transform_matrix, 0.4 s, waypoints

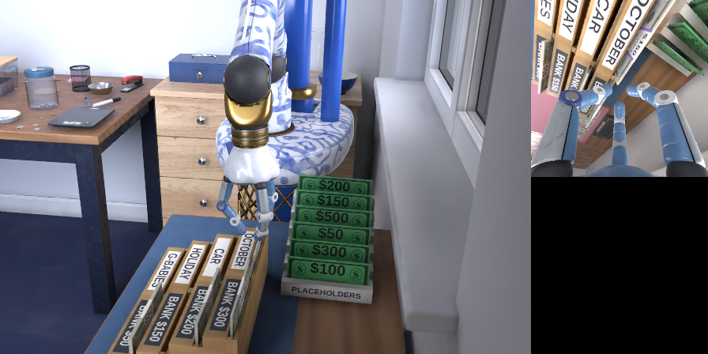R 617 146 181, 4 6 -100, -15 99 5, 25, tips 0 -21 146, 18 10 147, -18 10 147. Base. Camera 1454 405 650, -88 -25 -39, -28 96 1
matrix: -0.987 -0.153 0.044 0.617 -0.150 0.987 0.061 0.146 -0.053 0.053 -0.997 0.181; gripper: 0.025; thumb: 0.000 -0.021 0.146; index: 0.018 0.010 0.147; middle: -0.018 0.010 0.147
base: 0.000 0.000 0.000

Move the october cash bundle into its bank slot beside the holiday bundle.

matrix: -0.988 -0.146 0.041 0.528 -0.146 0.989 0.010 0.135 -0.042 0.004 -0.999 0.179
